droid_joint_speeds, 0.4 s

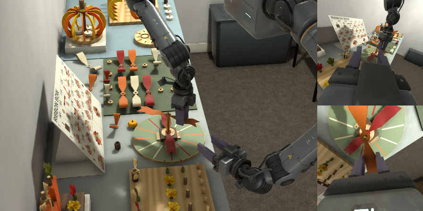R joints 74 5 -115 103 -67 -21 51, 292 7 113, -1 0 -100, -70 -72 0, 34. L joints -7 76 -53 99 16 59 43, 317 284 221, 33 -95 -1, -95 -33 -1, 49. Torso joints 735. Base. Camera 838 1339 1255, -26 -76 -60, -94 34 -2

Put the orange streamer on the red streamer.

[-0.21, -0.05, -0.14, -0.32, 0.23, -0.09, -0.26, 0.75, 0.00, 0.00, 0.00, 0.00, 0.00, 0.00, 0.00, 0.48, 0.000, 0.000, 0.000, 0.000]
